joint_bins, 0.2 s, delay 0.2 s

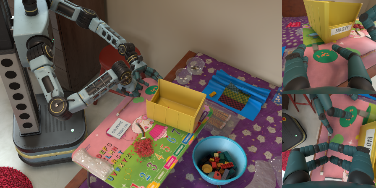R joints 24 68 -8 107 84 -95 53, 465 -363 783, 22 24 -95, 85 -52 7, 0, tips 19 -7 108, 19 7 108, -19 9 109, -19 -9 109. L joints 63 -15 -74 46 -95 19 -119, 561 -302 759, 35 -88 -33, -92 -38 3, 64, tips 19 14 131, 19 -66 131, -19 -66 131, -19 68 131. Torso joints 482. Camera 275 -1676 2259, 12 66 -75, 98 -18 0

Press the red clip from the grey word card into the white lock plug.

105 95 159 127 140 144 107 1 128 128 128 128 128 128 128 128 128 128 128 128 128 128 128 128 128 128 128 147 128 128 128 128 128 128 128 128 128 128 128 128 128
